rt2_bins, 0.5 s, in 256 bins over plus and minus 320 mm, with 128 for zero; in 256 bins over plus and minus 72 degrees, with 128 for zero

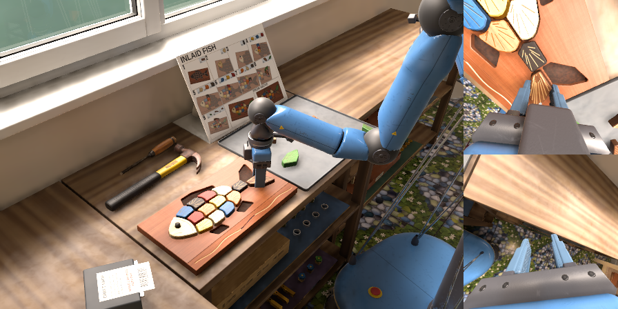R 442 -292 200, 47 -10 -87, 64 -65 42, 42. L 355 476 34, -1 -1 -100, 86 -51 0, 40. Base. Camera -440 1143 876, 66 -47 -59, -58 -82 1

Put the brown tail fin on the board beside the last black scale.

0 128 128 128 128 128 128 142 128 128 128 128 128 128 105 128 128 128
